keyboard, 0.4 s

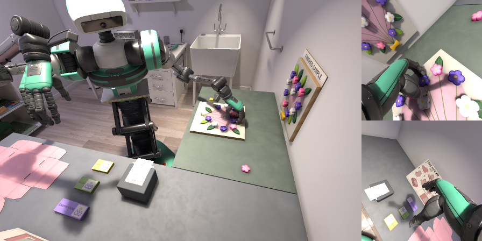R -380 277 408, 0 100 0, 19 0 -98, 96, tips 15 -12 123, 21 106 124, 4 106 125, -13 107 122, -28 104 102. L 254 624 716, -1 100 0, -91 -1 43, 32, tips 15 -24 125, 24 -70 125, 6 -71 125, -10 -43 55, -22 -42 51. Base. Camera 667, -4 65 76, 100 7 0

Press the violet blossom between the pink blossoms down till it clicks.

L> a1 r16 w1 x5 thumb 0 -6 0 index 0 5 0 middle 0 6 0 ring 0 3 11 little 0 1 8
